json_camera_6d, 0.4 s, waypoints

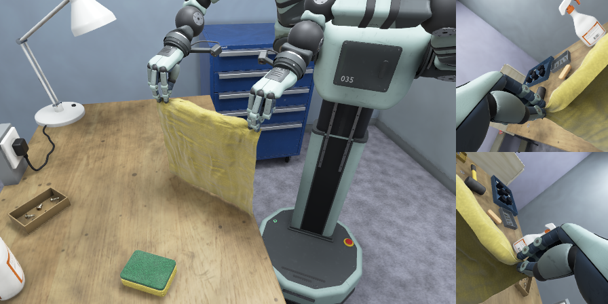R -150 -125 679, -17 93 31, -39 23 -89, 0, tips 12 29 105, 22 39 105, 4 42 106, -9 36 47. L 54 -53 580, -22 91 34, 55 -17 82, 0, tips 12 -33 106, 20 -42 105, 5 -43 105, -9 -36 47. Camera 1472, 2 -80 -60
{"right": {"position": [-0.150, -0.125, 0.679], "rotation": [0.903, 0.278, -0.327, -0.392, 0.228, -0.891], "gripper": 0.000, "thumb": [0.012, 0.029, 0.105], "index": [0.022, 0.039, 0.105], "middle": [0.004, 0.042, 0.106], "ring": [-0.009, 0.036, 0.047]}, "left": {"position": [0.054, -0.053, 0.580], "rotation": [-0.806, -0.366, 0.466, 0.550, -0.173, 0.817], "gripper": 0.000, "thumb": [0.012, -0.033, 0.106], "index": [0.020, -0.042, 0.105], "middle": [0.005, -0.043, 0.105], "ring": [-0.009, -0.036, 0.047]}}

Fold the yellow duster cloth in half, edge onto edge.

{"right": {"position": [-0.173, -0.080, 0.661], "rotation": [0.903, 0.275, -0.329, -0.375, 0.134, -0.917], "gripper": 0.000, "thumb": [0.014, 0.046, 0.100], "index": [0.018, 0.034, 0.102], "middle": [0.005, 0.035, 0.102], "ring": [-0.009, 0.036, 0.047]}, "left": {"position": [0.030, -0.008, 0.561], "rotation": [-0.761, -0.397, 0.513, 0.579, -0.061, 0.813], "gripper": 0.000, "thumb": [0.014, -0.050, 0.100], "index": [0.018, -0.035, 0.103], "middle": [0.005, -0.036, 0.102], "ring": [-0.009, -0.036, 0.047]}}
